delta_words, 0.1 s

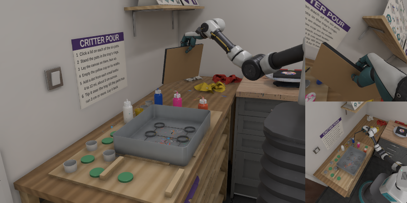R 174 192 1462, -32 89 32, -61 -45 65, 11, tips 16 35 123, 21 62 125, 5 61 124, -12 60 122, -28 61 110. Base. Camera 568, -1 32 95, 100 4 0

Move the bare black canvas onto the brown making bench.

R up 2 tipaway 0 close 10t500525488i500484493m500496498r500498499l501499500 B503452484
